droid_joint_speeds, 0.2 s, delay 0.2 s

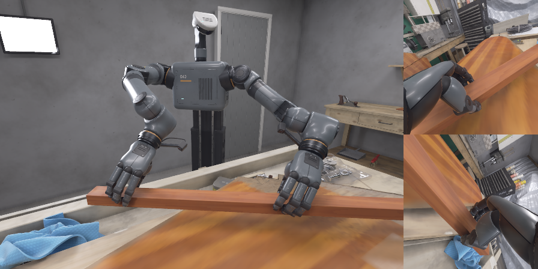R joints 91 15 -91 42 -129 54 -131, 762 15 100, 25 -35 -90, 96 19 20, 42, tips 17 16 124, 26 73 125, 6 75 125, -15 73 121. L joints 25 52 -9 82 71 -52 7, 690 389 103, 16 -39 -91, -98 2 -18, 43, tips 17 -14 124, 26 -75 125, 6 -71 124, -14 -66 121. Torso joints 742. Camera 1146 329 405, -91 -27 -30, -28 96 -1

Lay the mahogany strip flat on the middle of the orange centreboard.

[-0.03, -0.16, 0.01, -0.23, -0.03, -0.04, -0.01, 0.72, 0.000, 0.005, -0.005, 0.000, -0.001, -0.005, 0.000, 0.000, 0.000, 0.000, 0.000, 0.000, 0.11, -0.06, 0.00, -0.24, 0.12, -0.02, -0.24, 0.71, 0.000, -0.010, -0.005, 0.000, 0.005, 0.000, 0.000, 0.000, 0.000, 0.000, 0.000, 0.000, 0.000]
